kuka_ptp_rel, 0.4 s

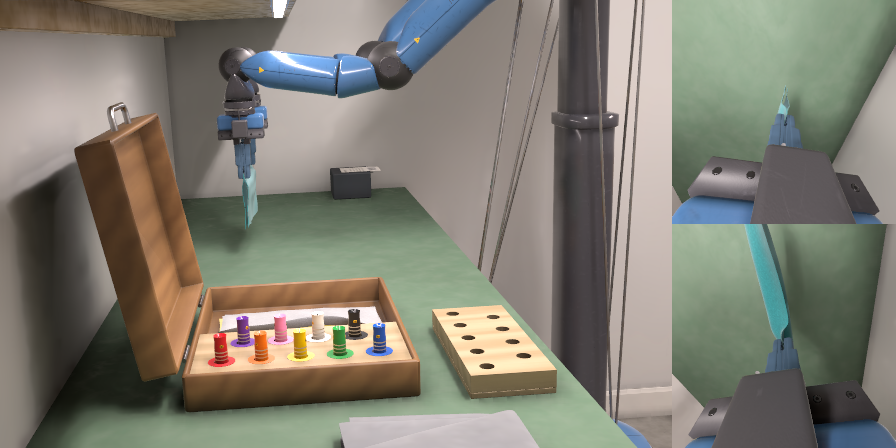R joints -12 41 58 0 -99 -77, 651 -93 181, 0 0 -100, 100 -1 0, 3. L joints -11 40 58 0 -99 100, 653 107 181, 0 0 -100, 100 -1 0, 2. Torso joints 801. Base. Camera 541 1839 449, -4 -97 -22, -100 5 -4

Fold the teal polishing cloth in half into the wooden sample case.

R: PTP_REL {A1 0.15, A2 -0.11, A3 0.20, A4 0.08, A5 -0.06, A6 -0.13}
R: GRIP(5.1)
L: PTP_REL {A1 -0.15, A2 0.03, A3 0.00, A4 -0.08, A5 -0.03, A6 0.14}
L: GRIP(1.1)
SET_base({forward -12.1, left 38.7, turn_left -1.88})
